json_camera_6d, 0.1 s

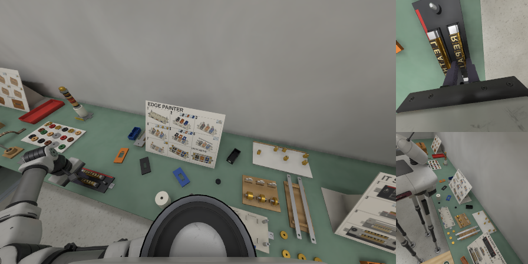R -566 234 649, 0 65 76, -27 73 -63, 21. Base. Head 0 49. Camera 677, 0 -66 -75
{"arm": {"position": [-0.566, 0.234, 0.649], "rotation": [0.962, 0.206, -0.181, -0.274, 0.730, -0.626], "gripper": 0.021}, "base": [0.000, 0.000, 0.000], "head": [0.000, 0.852]}

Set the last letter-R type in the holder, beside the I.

{"arm": {"position": [-0.565, 0.228, 0.642], "rotation": [0.959, 0.212, -0.187, -0.283, 0.728, -0.625], "gripper": 0.027}, "base": [0.000, 0.000, 0.000], "head": [-0.001, 0.851]}
